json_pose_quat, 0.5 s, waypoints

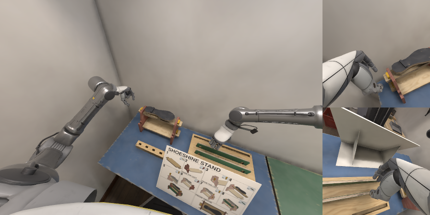R 504 -268 175, 11 -14 -98, -68 71 -18, 33, tips 14 26 134, 25 75 136, 7 75 136, -11 76 132. L 628 332 313, 4 -22 -98, -97 21 -9, 25, tips 14 -22 134, 16 -80 136, 7 -47 80, -11 -43 71. Base. Camera 136 17 803, 69 14 -71, 20 -98 0
{"right": {"position": [0.504, -0.268, 0.175], "rotation": [0.026, -0.372, 0.924, -0.087], "gripper": 0.033, "thumb": [0.014, 0.026, 0.134], "index": [0.025, 0.075, 0.136], "middle": [0.007, 0.075, 0.136], "ring": [-0.011, 0.076, 0.132]}, "left": {"position": [0.628, 0.332, 0.313], "rotation": [0.052, 0.622, -0.775, 0.099], "gripper": 0.025, "thumb": [0.014, -0.022, 0.134], "index": [0.016, -0.080, 0.136], "middle": [0.007, -0.047, 0.080], "ring": [-0.011, -0.043, 0.071]}, "base": [0.000, 0.000, 0.000]}

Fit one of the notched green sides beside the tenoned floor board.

{"right": {"position": [0.459, -0.323, 0.094], "rotation": [-0.001, -0.625, 0.781, -0.003]}, "left": {"thumb": [0.014, -0.021, 0.134]}}
